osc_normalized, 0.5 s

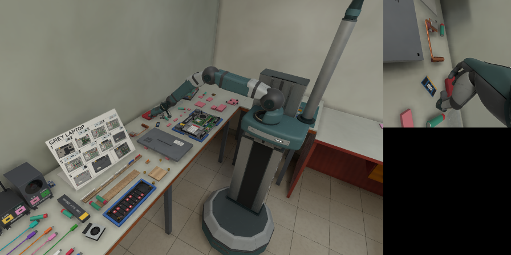R 101 -735 858, -35 -23 -91, 54 -84 0, 24, tips 16 20 107, 17 74 107, 6 44 74. Base. Camera 1071 182 1737, -69 -43 -58, -57 82 5

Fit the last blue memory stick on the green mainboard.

[-0.001, 0.000, -0.274, 0.000, 0.000, 0.000, 0.50, 0.000, 0.000, 0.000, 0.000, 0.000, 0.000, 0.000, 0.000, 0.000, 0.000, 0.000, 0.000]
